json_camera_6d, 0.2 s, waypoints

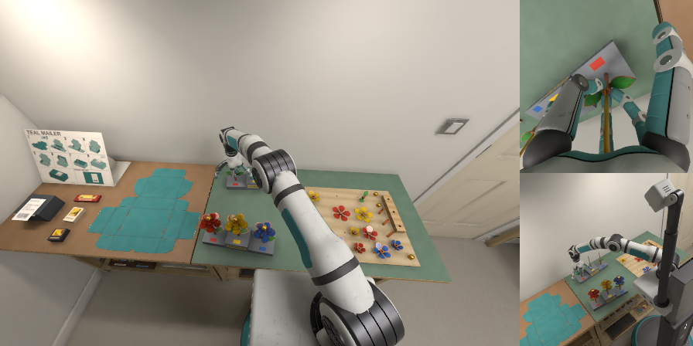R -135 0 1043, -1 65 76, 2 -76 65, 12, tips 0 -14 146, 93 -30 143, 8 12 146, -8 12 147, -93 -30 143. Base. Camera 894, 0 -64 -76
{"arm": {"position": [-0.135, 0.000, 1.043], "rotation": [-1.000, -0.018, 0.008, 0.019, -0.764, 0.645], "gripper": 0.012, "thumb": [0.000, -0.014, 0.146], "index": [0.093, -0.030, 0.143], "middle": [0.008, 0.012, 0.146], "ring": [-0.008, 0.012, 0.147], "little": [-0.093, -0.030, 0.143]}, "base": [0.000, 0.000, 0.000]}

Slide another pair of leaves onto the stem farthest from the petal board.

{"arm": {"position": [-0.135, 0.000, 1.043], "rotation": [-1.000, -0.018, 0.008, 0.019, -0.764, 0.645], "gripper": 0.012, "thumb": [0.000, -0.014, 0.145], "index": [0.094, -0.030, 0.143], "middle": [0.008, 0.013, 0.146], "ring": [-0.008, 0.013, 0.147], "little": [-0.094, -0.031, 0.143]}, "base": [0.000, 0.000, 0.000]}
